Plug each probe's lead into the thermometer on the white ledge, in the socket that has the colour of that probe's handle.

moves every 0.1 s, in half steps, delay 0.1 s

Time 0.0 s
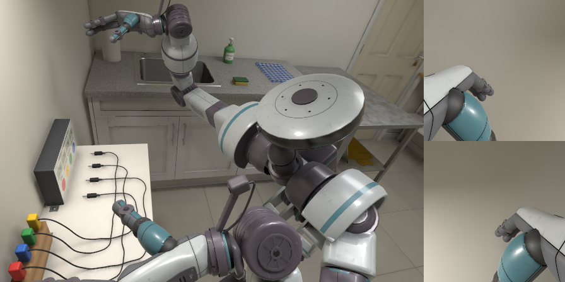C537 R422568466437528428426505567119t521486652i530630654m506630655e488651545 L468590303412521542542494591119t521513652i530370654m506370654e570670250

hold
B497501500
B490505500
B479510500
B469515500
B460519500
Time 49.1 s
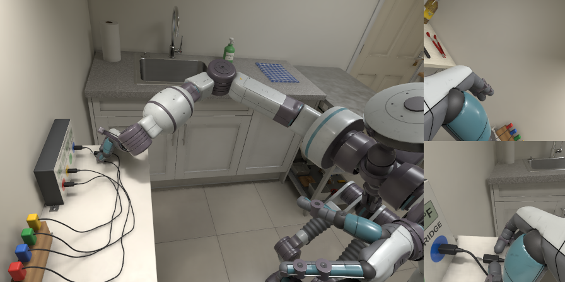C537 R416676445442581493489500599006t525539633i526577635m509554592e523608504 L548590314412521542542494591119t521514652i530370654m506370654e650670262

Rt499502500i500495500
Ri500495500
Rt499502500i500495500
Rt500501499i501497498
Rt501509496i502491495m500500497
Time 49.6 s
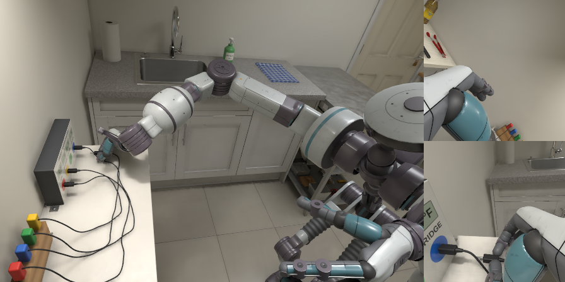C537 R416676445442581493489500599001t525542633i527571636m509554592e523608504 L548590314412521542542494591119t521514652i530370654m506370654e650670262

Rt501515493i503485492m500499496
Rt501513495i502488494
Rt500508497i501492496m500500496
Rm500500496
Rm500500496
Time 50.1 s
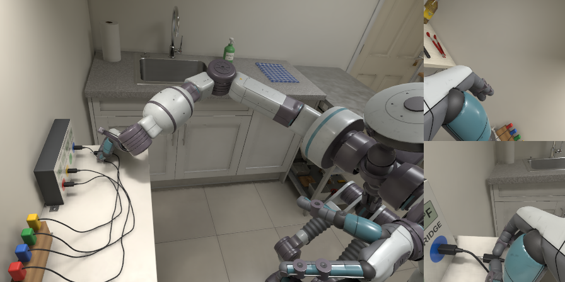C537 R416676445442581493489500599000t525543633i527570635m509554587e523608504 L548590314412521542542494591119t521514652i530370654m506370654e650670262

Rt501509497i502491496m500500496
R500498498t500508497i501492496m500500496
R501482494502500498500m500500496
R502460488m500500497
R503438480501502496500i502492496m500501497e498484488
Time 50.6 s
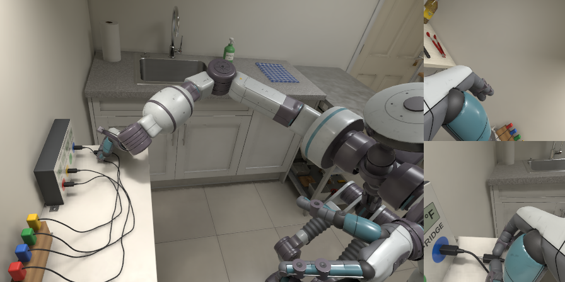C537 R416673445442581494489499599000t524543633i527570636m509554581e523607504 L548591314412521542542494591119t521514652i530370654m506370654e650670262

R504430470501502492500
R505444454501502492500m500502499
R501464438501500492500
R488492431503500492500
R475514438503502492500
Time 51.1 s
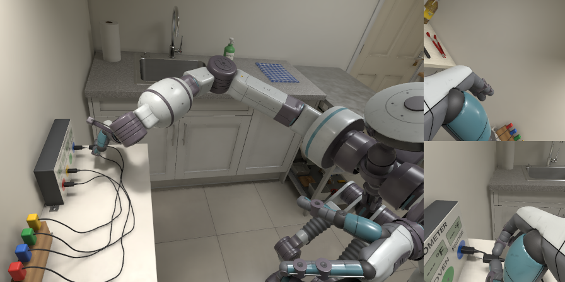C537 R417660433447585495490500599000t524543633i528570636m509556579e521602496 L548590314412521542542494591119t521514652i530370654m506370654e650670262

R470528455t501509496i501491495
R474524474500500498500
R485514492500500498500t501511495i501489494
Rt501512494i502488493
Rt501509497i502491496m500500499
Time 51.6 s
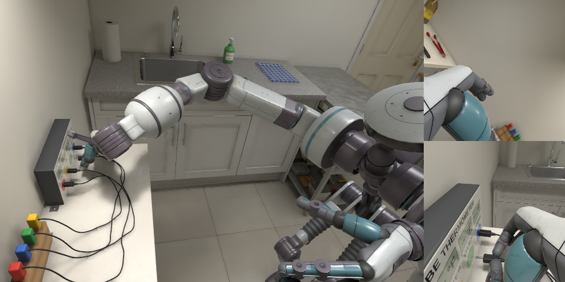C537 R411665425451587497491498600000t524543633i527570636m509556579e516602481 L548591314412521542542494591119t521514652i530370654m506370654e650670262

Rt501508497
R500500498
R496498497500500498500
R493498495501502496500
R489498494
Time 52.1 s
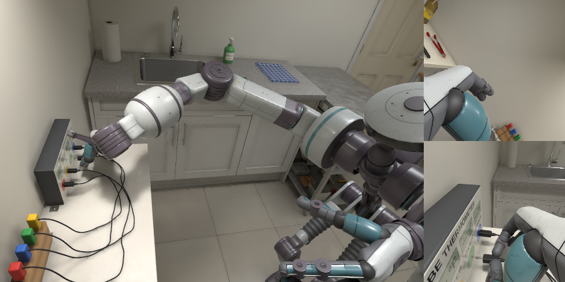C537 R411665425451587497491498600000t524543633i528570636m509556578e516602481 L548590314412521542542494591119t521514652i530370654m506370654e650670262

R486500496
R488500498
R490500499
R492500497t501510495i501490494
R496500497t501509496i501491495
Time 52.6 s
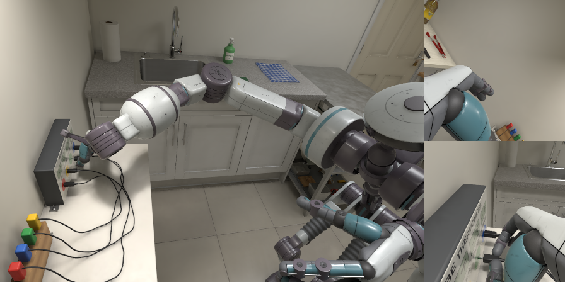C537 R408665424452588498492498600000t524543633i528570636m509556578e516603477 L548590315412521542542494591119t521514652i530370654m506370654e650670262

hold
Rt501511495i502489494
Rt502514493i503486491m500500501
R494500497t503521489i504480487
R490500497t504524486i506477484
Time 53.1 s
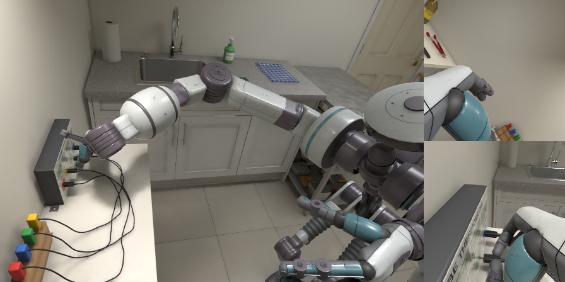C537 R408665424452588498492498600000t524543633i527570636m509556578e515603477 L548590314412521542542494591119t521514652i530370654m506370654e650670262

Rt504526485i506475482
R494500499t503520490i504480488
R496500499t501507497i502493496
Rt501500500i501500500
Rt500499500i500501500
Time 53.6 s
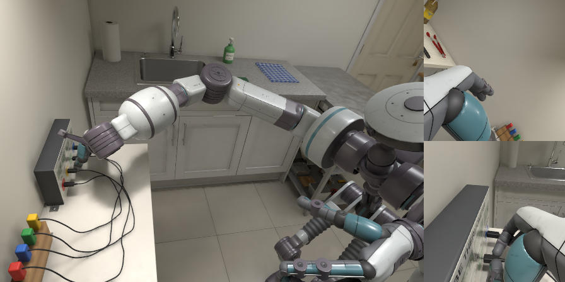C537 R407664424452588497492498600000t524543633i527570636m509556579e515603476 L548590315412521542542494591119t521514652i530370654m506370654e650670262

Rt500498500
Ri500501500
Rt501496500i500502499
Rt501496500i500503499
Rt501496500
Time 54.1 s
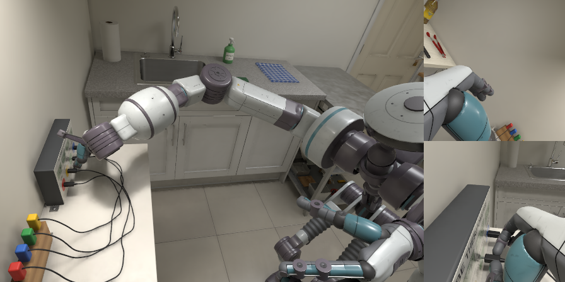C537 R406664423452588497492498600004t524540633i527573636m509556579e515603476 L548590314412521542542494591119t521514652i530370654m506370654e650670262

Rt500497500i500501500
R502502498t500497500
R516504502
R528504504
R522504503
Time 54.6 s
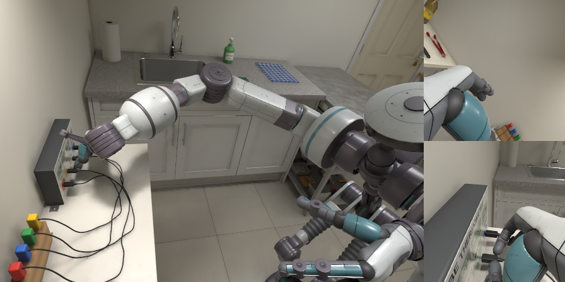C537 R408665424452588497492499600007t525538632i527575636m509556579e515603477 L548591314412521542542494591119t521514652i530370654m506370654e650670262

Rt499501501i499502500m500499504
R500502500t499503501i499501500m500500507
Rt500502500i500497499m500499513
Rt500504500i501494500
Rt500505500m500499507
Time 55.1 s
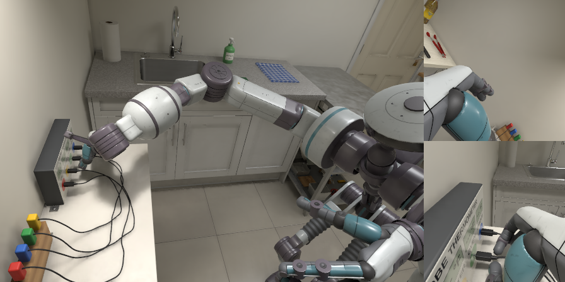C537 R410665424452588498492498600005t524539633i527574635m509555589e516602479 L548591314412521542542494591119t521514652i530370654m506370654e650670262

Rt500505500i500495500
Rt500504500i500495500
Rt500504500i500495500
Rt500504500i500500499
Rt501509495i502490494m500500498
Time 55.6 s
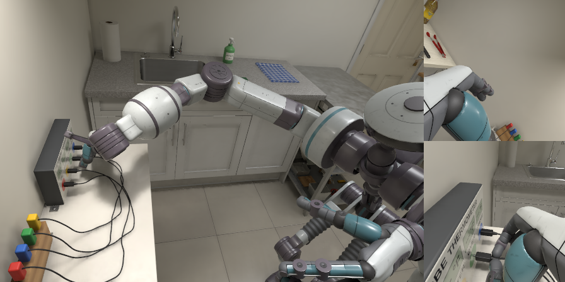C537 R410665424452588498492498600000t524544634i527568637m509554593e516602479 L548590314412521542542494591119t521514652i530370654m506370654e650670262

Rt503519489i504481488m500499496
Rt504526483i506474482
Rm500500496
R494500497t503524486i505477484m500500496
R488500496t503520488i504480487m500500496
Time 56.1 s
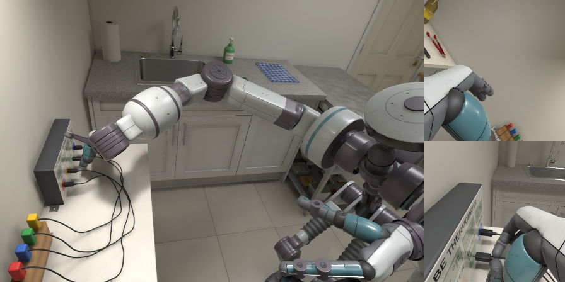C537 R410665424452588498492498600000t524545634i527568637m509554588e516602479 L548590314412521542542494591119t521514652i530370654m506370654e650670262

R485500494t503516491i504483490m500500496
R481502493t503519489i504480488m500500496
R481502493t504521487i505478486m500500496
R479502493t505523485i506476483m500500496
R481504493t506526484i506473480m500501497
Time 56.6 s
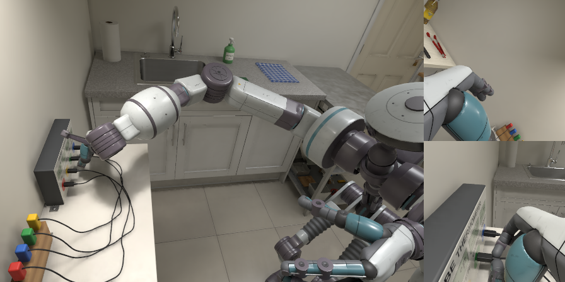C537 R409665424452588498492498600000t521545634i527569638m509554582e515603477 L549590315412521542542494591119t521514652i530370654m506370654e650670262

R481504493t507527483i507472479
R486504496m500502498
R492504497
hold
R493504495
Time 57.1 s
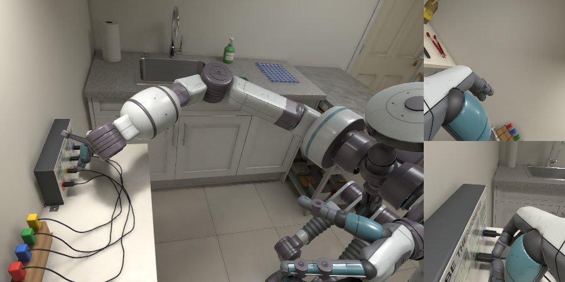C537 R408665424452588498492498600000t521546634i527569638m509556578e515603477 L549590315412521542542494591119t521514652i530370654m506370654e650670262

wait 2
R497504495
R501504496t506521488i505478485
R502504498t502507497i502492496
Rt499500500i500501500
R502502498t499499500
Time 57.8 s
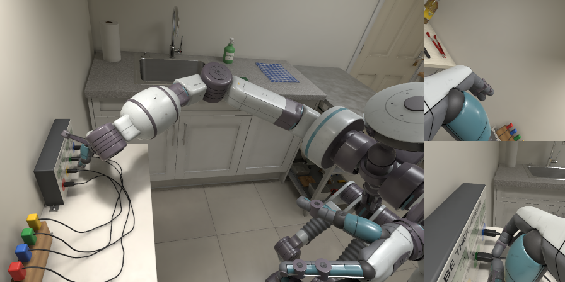C537 R409665424452588497492499600000t522545634i527569638m509556578e516602477 L548590314412521542542494591119t521514652i530370654m506370654e650670262

R504502499t499498500
R506502501i500501500
R508498503t500496500i500503500
R516486517t501494499i499508498m500499504
R526470530t502491500i499510498m500498508
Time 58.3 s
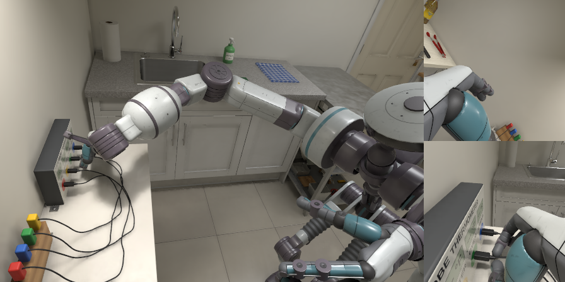C537 R410665424452588497492498600001t521543634i527572638m509556578e516602478 L548591314412521542542494591119t521514652i530370654m506370654e650670262

R536452540t503490501i499510498m500499510e518484557
R547438539t502489502i499509499m500499509e523482564
R554432530t501489501i499509499m500500507
R558428521500500500500t501492499i499508500
R558426515t500496499i499505500
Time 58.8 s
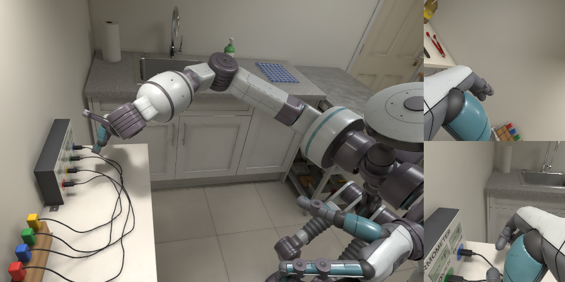C537 R422650433452587497492499600022t524527635i525587635m509554591e521598493 L548590315412521542542494590119t521514652i530370654m506370654e650670262

R559428513t500500499
R555432512
R551438512
R539452510
R527466506e517472511
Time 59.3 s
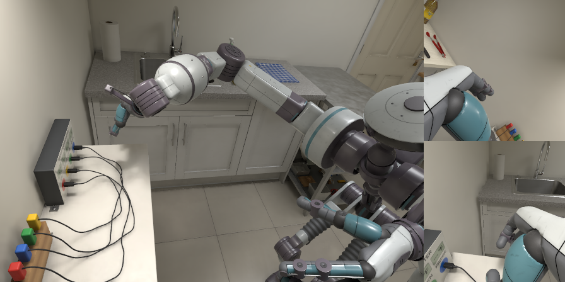C537 R437633437451587497492499600025t524526634i525590635m509554592e527591504 L548590314412521542542494590119t521514652i530370654m506370654e650670262

R514482502m500500501e512476504
Re504488499
hold
hold
hold
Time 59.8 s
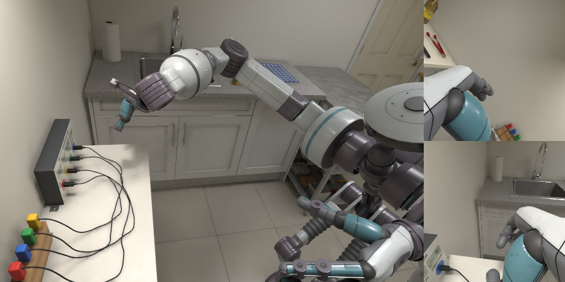C537 R439629437452588497492499600025t524526634i525590635m509554593e529587505 L548591314412521542542494591119t521514652i530370654m506370654e650670262

hold
hold
hold
hold
hold
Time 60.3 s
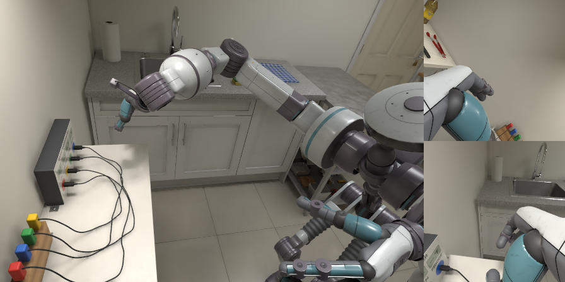C537 R439629437452588497492499600025t524526634i525590635m509554593e529587505 L548590314412521542542494591119t521514652i530370654m506370654e650670262

hold
hold
hold
hold
hold
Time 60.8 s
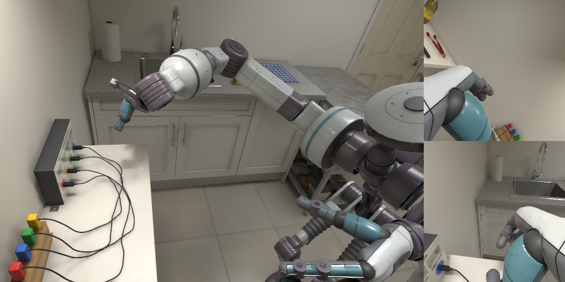C537 R439629437452588497492499600025t524526634i525590635m509554593e529587505 L548591314412521542542494591119t521514652i530370654m506370654e650670262

done
